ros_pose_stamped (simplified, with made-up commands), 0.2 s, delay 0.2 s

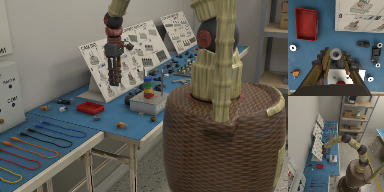R 558 -281 125, 0 0 -100, -2 -100 0, 32. Base. Camera -191 1031 615, 39 -85 -35, -91 -41 -2
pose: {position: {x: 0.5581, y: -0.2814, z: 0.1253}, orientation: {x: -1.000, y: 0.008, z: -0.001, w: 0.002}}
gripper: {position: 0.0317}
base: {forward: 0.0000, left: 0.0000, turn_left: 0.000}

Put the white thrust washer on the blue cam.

pose: {position: {x: 0.4917, y: -0.2871, z: 0.2071}, orientation: {x: -1.000, y: 0.009, z: 0.002, w: 0.003}}
gripper: {position: 0.0234}
base: {forward: 0.0000, left: 0.0002, turn_left: 0.000}
